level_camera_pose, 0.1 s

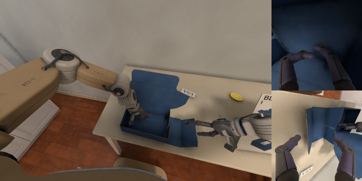R 294 511 191, -59 77 25, -74 -64 20, 94, tips 0 -55 146, 0 55 147. L 33 574 287, 31 95 6, -92 28 25, 0, tips 0 0 145, 0 -11 108. Base. Camera 1371, 0 75 67, 100 1 0
R574628298441577525426436520094t500500500i500500500 L508644322531595506408528525000t500500500i500500500 B500500500

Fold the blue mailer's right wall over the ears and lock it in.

R568633300440576525426435520094 L508645322530595506407527525013t500519507
